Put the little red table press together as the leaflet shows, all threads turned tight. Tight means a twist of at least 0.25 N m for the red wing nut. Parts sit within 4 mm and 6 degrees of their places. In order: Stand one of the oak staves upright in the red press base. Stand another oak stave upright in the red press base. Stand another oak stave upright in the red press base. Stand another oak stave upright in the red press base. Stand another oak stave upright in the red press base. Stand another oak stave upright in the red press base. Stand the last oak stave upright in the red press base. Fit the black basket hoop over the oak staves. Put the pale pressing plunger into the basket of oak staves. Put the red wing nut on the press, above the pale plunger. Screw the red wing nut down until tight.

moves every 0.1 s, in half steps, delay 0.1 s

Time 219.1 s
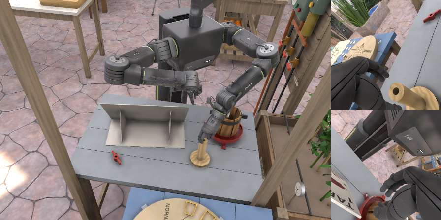C544 R539704475521598495515502599028t513519605i520559605m505559605r492534555l482533550e457648452 L553729439500600501564500577054t513494605i520428606m506428605r492467555l482467550e621657502

L497540503
L495558503e492546494
Re501500498 L496558502e494558495
L496542502e498550499
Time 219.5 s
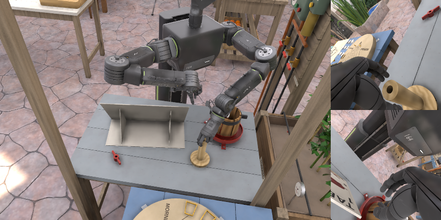C544 R539704475521598495515502599028t513519605i520559605m505559605r492534555l482533550e457648452 L552734439500600501564500577054t513494605i520428606m506428605r492467555l482467550e620660501

hold
hold
Lt500498500i500501500m500503500
Lt500496500i500503500m500505500
